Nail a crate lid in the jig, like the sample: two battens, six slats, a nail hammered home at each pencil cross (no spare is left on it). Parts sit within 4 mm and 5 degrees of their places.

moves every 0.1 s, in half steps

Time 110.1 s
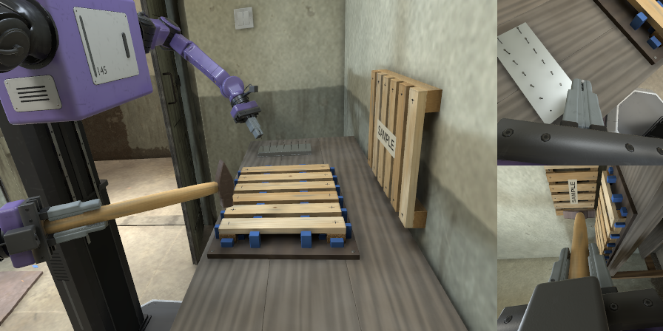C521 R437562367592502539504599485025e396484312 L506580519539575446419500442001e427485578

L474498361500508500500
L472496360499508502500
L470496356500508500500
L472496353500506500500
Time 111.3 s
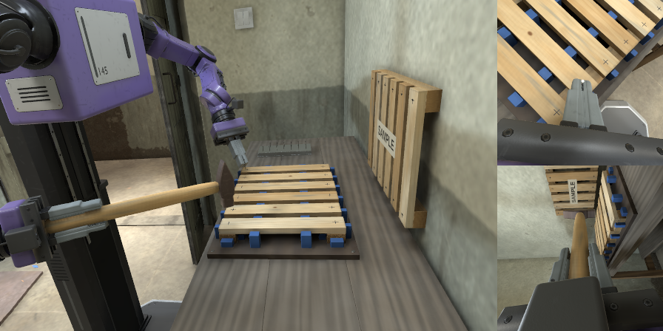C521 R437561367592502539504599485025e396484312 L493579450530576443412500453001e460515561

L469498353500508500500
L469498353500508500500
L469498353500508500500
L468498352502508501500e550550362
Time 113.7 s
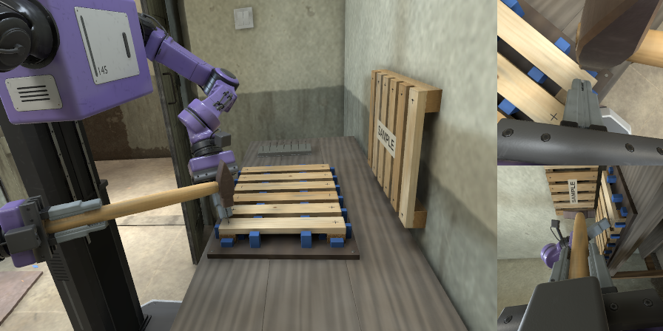C521 R437561367592502539504599485025e396484312 L484584394520584450407500462001e480531505

hold
R497504512503500495500
R493508524505502496500
R492508526
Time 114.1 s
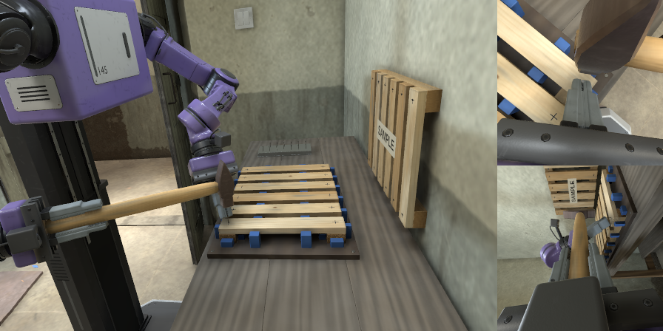C521 R436562369592502539504599486025e395486312 L484584394520584450407500462001e480531505

R494512515
R498554506503500495500
R499586502
R500534500
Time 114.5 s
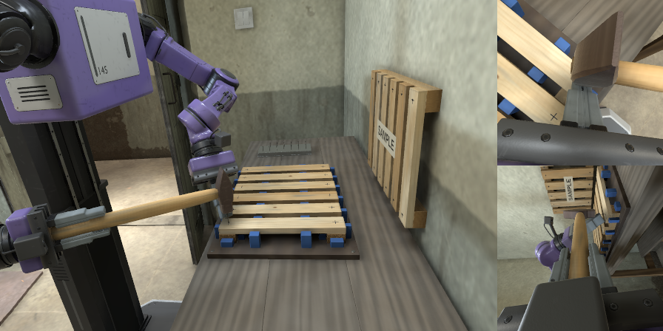C521 R436569371592500538505599487025e391493313 L484585394520584450407500462001e480531505

R500456500
R503426499
R503448502
R503524502
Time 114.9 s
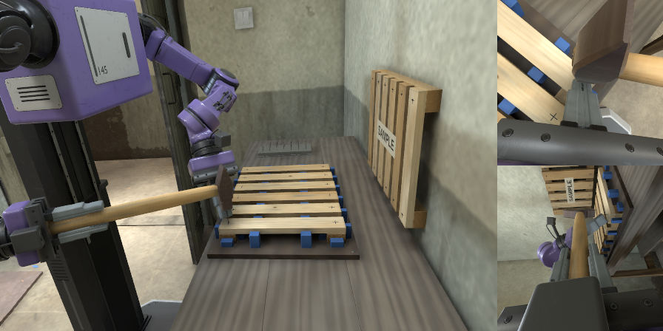C521 R436563371593503538503599486025e394487312 L484585394520584450407500462001e480531505

R500578500
R499534497
R500452500502502494500e522468496 Le500500500
R502420501
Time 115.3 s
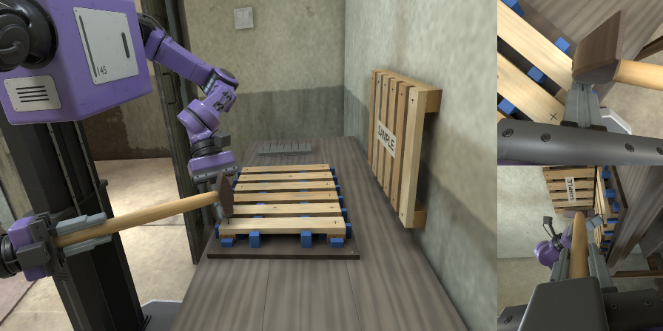C521 R435568370593500538505599487025e391493313 L484585394521584450407500462001e480531505

R502444504 L501506503502500501500
R502526504
R500586500
R499546497
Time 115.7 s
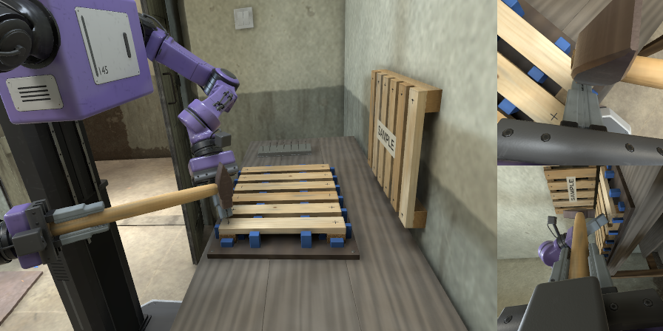C521 R436567371592500538505599487025e392492312 L484585394520584450407500462001e480531505

R500470500
R502436501 L499506502502500501504
R502454504
R503532502
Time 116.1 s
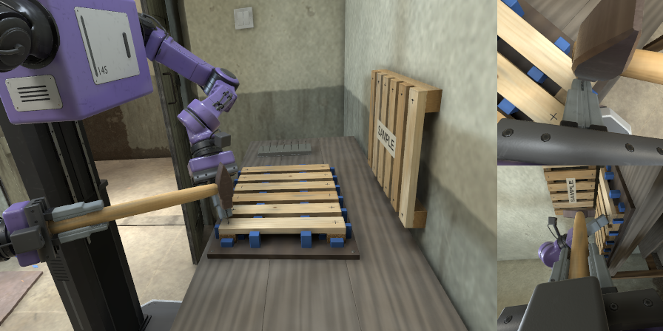C521 R436563371593501537504599487025e394488312 L484585394520584450407500462001e480531505

R500588500
R498536499
R500448500
R502416501e551418486 Le501500496
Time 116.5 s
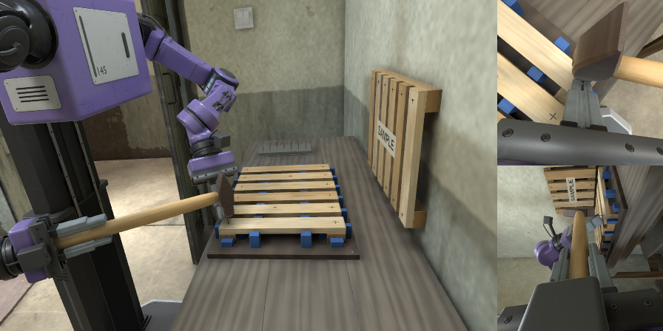C521 R435569370593499537506599488025e390494313 L484585394521585451407500462001e480531505

R503440502
R502528504
R500590500
R498538499
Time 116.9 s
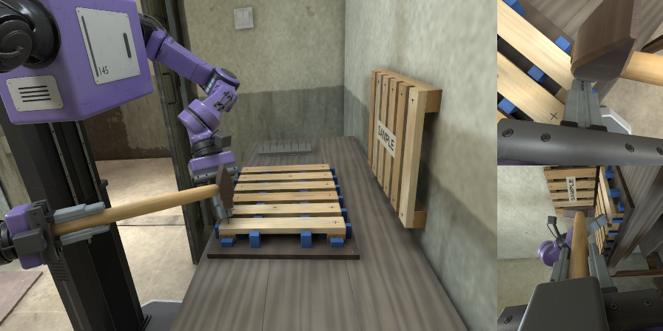C521 R436567371592500538505599487025e392492312 L484585394520584450407500462001e480531505

R500446500 L500504500500500500490
R502410501 L502504501500500500504
R504438505 L502504504500500500490
R502530504
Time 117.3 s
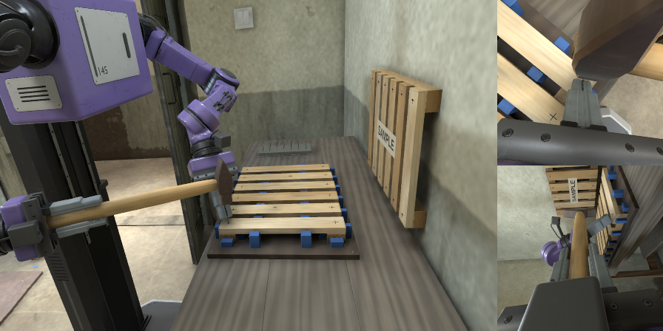C521 R436560371593501537504599487025e395486312 L484585394520584450407500462001e480531505

R498592499
R498540496 L498504499502500501500
R501450496e529460493
R506424487 L500504500502500501504
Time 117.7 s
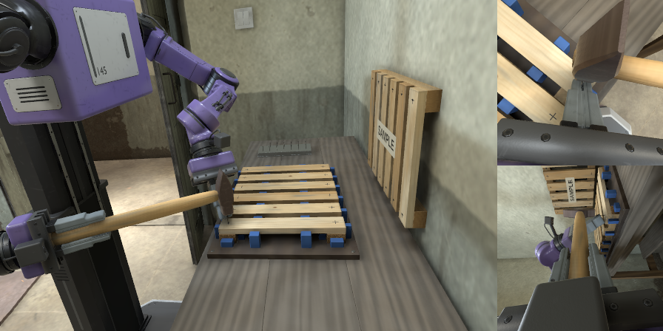C521 R435567370593500537505599487025e392492312 L484585394520585451407500462001e480531505

R512452482 L502504504500500500490
R512490479
hold
hold
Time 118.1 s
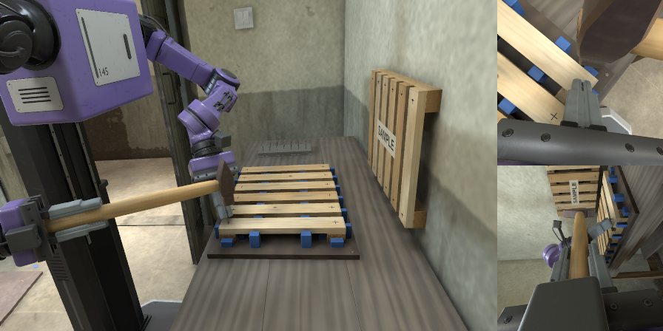C521 R437561367593501538505599487025e396485312 L484585394520584450407500462001e480531505

hold
hold
R496502517501500496500
R490508529 L500504500502500501500
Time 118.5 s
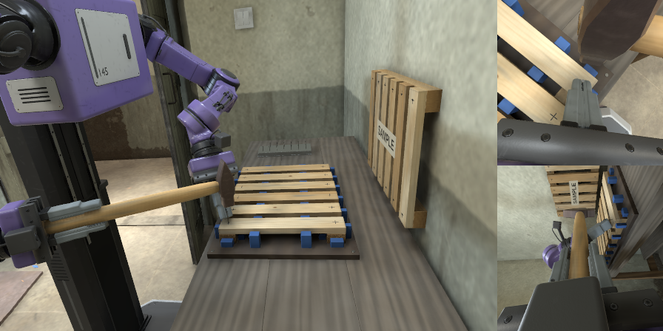C521 R437562367593501538504599487025e396485312 L484585394520584450407500462001e480531505

R490508529501498496500
R494512520
R499554509
R501586503502500494500
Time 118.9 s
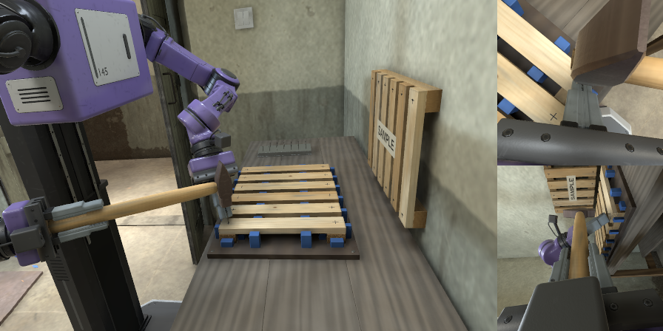C521 R436565371592501539505599486025e394489312 L484585394520585451407500462001e480531505

R500536500
R500454500
R500424500 L499504502500500500504
R503446502 L502504504500500500490
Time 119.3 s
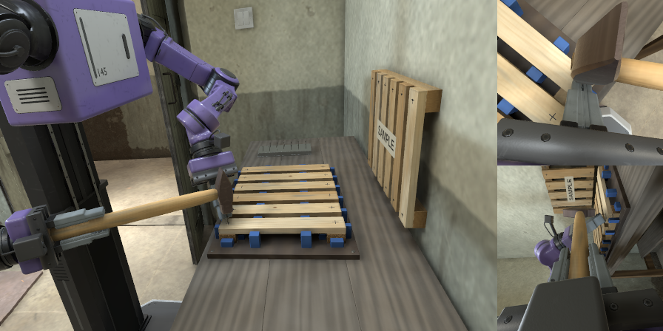C521 R435565371592502538504599486025e393489312 L484585394520585451407500462001e480531504

R502526504 L502504504500500500504
R500580500
R498534499
R500450500e525464495 Le498500499
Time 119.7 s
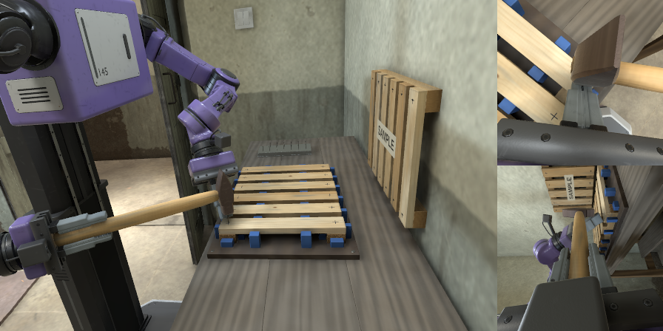C521 R435570371592498539508599487025e390496313 L484585394521584451407500462001e480531505

R502420501
R502444504 L501504503501500503490
R502528504
R500584500
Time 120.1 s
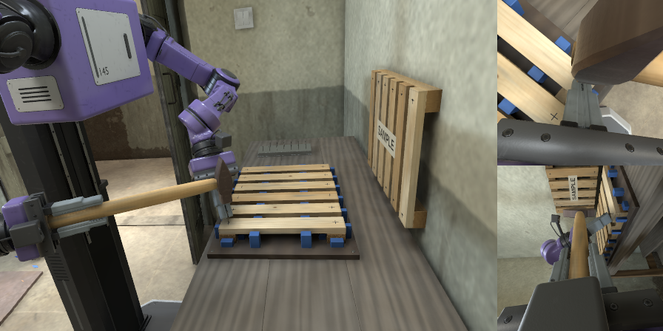C521 R436562371592501539505599486025e395488312 L485585394520585450407500462001e480531505

R499546497
R500468500
R502436501 L500504500500500500500
R502454504
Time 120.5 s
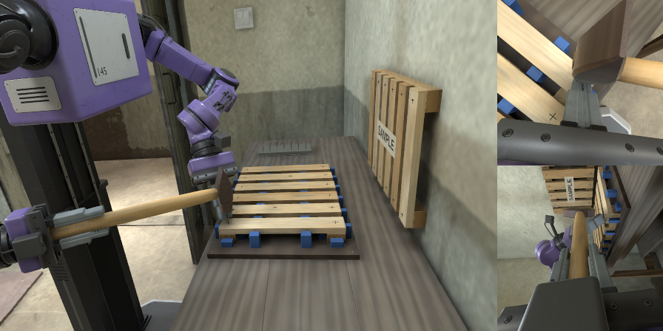C521 R435565371592502538504599486025e393489312 L484585394520585451407500462001e480531505

R501534503
R500588500
R499538497
R500448500e528462495 Le498500499
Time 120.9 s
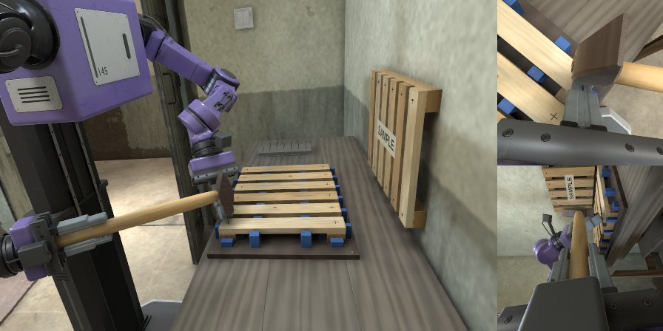C521 R435571371592497539509599488025e389497313 L484585394520585451407500462001e480531505

R502416501
R504440505
R504528505
R500588500
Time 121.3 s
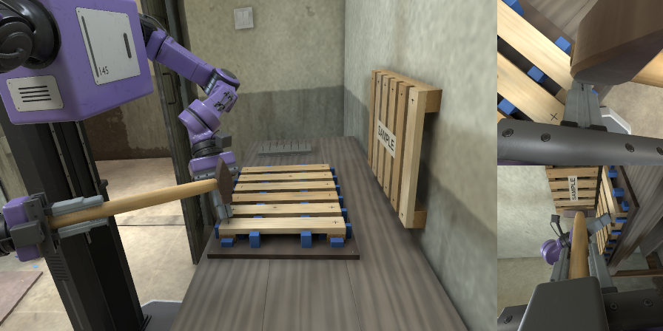C521 R436563371592501539505599486025e395488312 L485585394520584450407500462001e480531505

R497538498
R500446500
R502410501
R505438503
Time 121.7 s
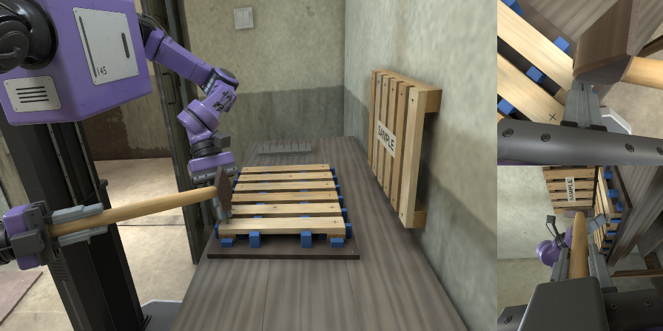C521 R435563371592502538504599486025e395487312 L484585394520585451407500462001e480531505

R502530504
R498592499
R497540498
R501450496e532464495 Le499500502
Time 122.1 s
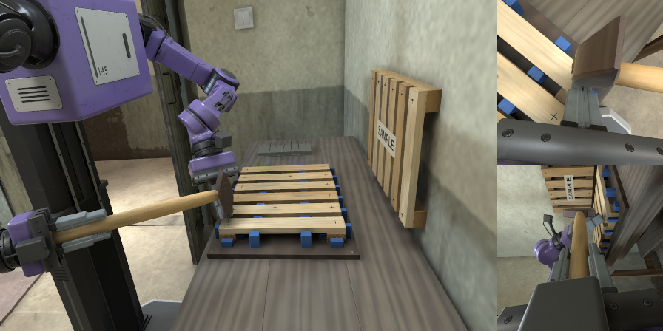C521 R435569371592499539507599487025e390494313 L484585394520585451407500462001e480531505

R506424487
R514452480
R514492480
hold
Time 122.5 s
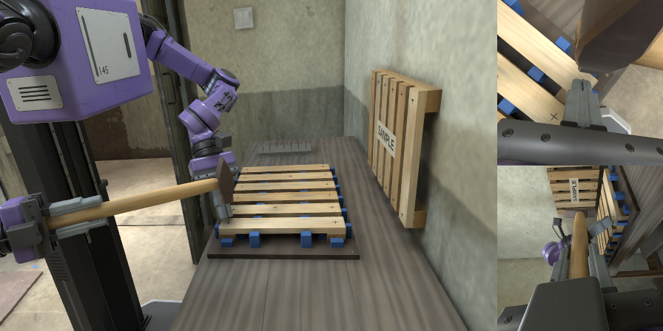C521 R437561368592501539505599486025e397485312 L485585394520584450407500462001e480531505

hold
hold
hold
R494504515
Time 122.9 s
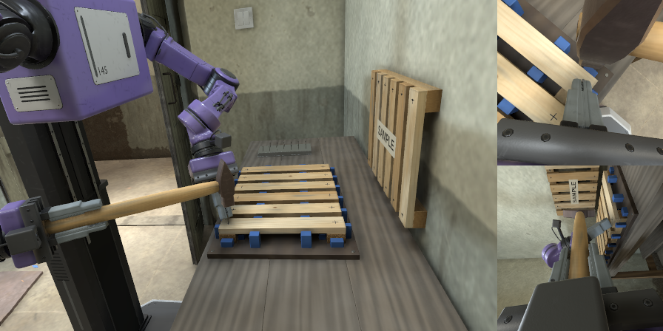C521 R437561367592501539505599486025e397485312 L484585394520585450407500462001e480531505

R489510527
R489510527
R492514519
R497554508
